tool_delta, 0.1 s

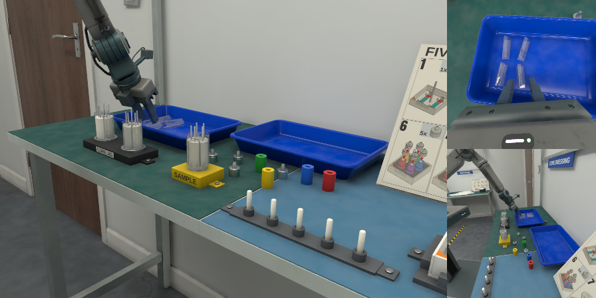R -200 254 1029, 26 85 46, 86 1 -51, 33. Base. Camera 304, 1 31 95, 100 -2 0

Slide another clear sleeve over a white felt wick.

R492501514501500498500 B500500500
